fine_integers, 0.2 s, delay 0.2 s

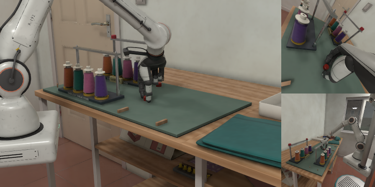R 533 265 33, 0 0 -100, 1 100 0, 37, tips 21 37 177, 33 95 178, 9 95 177, -14 57 94, -30 56 84. Base. Camera 281 -1173 466, 15 95 -28, 99 -17 -3
53258,26480,3335,-79,-31391,37,3691,2100,3716,17678,3327,9544,17792,871,9530,17747,-1400,5696,9379,-2997,5552,8429,0,0,0

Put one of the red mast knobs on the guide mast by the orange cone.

53230,26473,3239,-85,-31396,22,1126,2101,5170,17683,3328,8227,17799,870,8325,17756,-1405,5700,9352,-3029,5549,8406,3,5,0
